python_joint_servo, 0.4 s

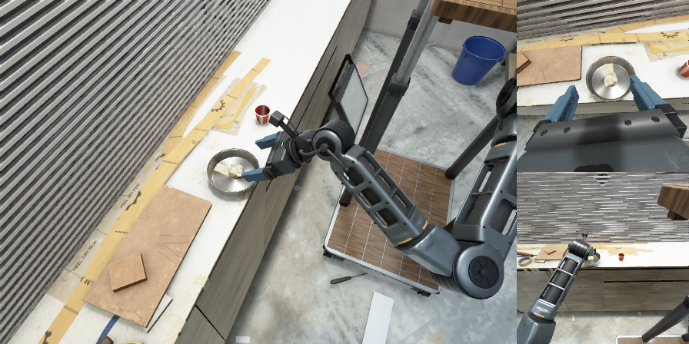R joints 2 70 75 117 126 68 -30, 597 -545 1040, 6 -76 -65, -100 -9 1, 94. Torso joints 313. Camera 1020 -348 1691, -50 -22 -83, -40 92 0
arm.servo_j([0.043, 1.213, 1.312, 2.041, 2.205, 1.183, -0.519])
arm.gripper.move(0.094)
torso.move(0.313)

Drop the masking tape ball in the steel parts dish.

finish()
